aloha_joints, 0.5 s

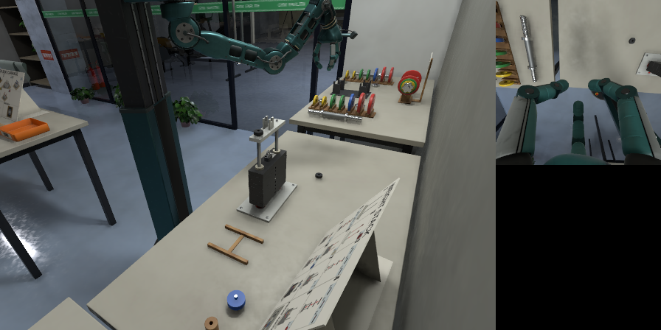R joints -23 63 79 12 -103 169, 601 245 384, 0 0 -100, -75 -66 0, 38, tips 0 -27 153, 23 14 152, -24 14 153. Torso joints 660. Base. Camera 455 -1012 636, -15 85 -51, 99 15 -4
[-0.400, 1.096, 1.386, 0.213, -1.802, 2.942, 0.25, 0.000, -0.027, 0.153, 0.023, 0.014, 0.152, -0.024, 0.014, 0.153, 0.660, 0.000, 0.000, 0.000]

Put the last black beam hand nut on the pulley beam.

[-0.320, 0.954, 1.473, 0.209, -1.759, 2.907, 0.26, 0.000, -0.027, 0.153, 0.023, 0.013, 0.152, -0.023, 0.013, 0.153, 0.660, 0.000, 0.000, 0.000]
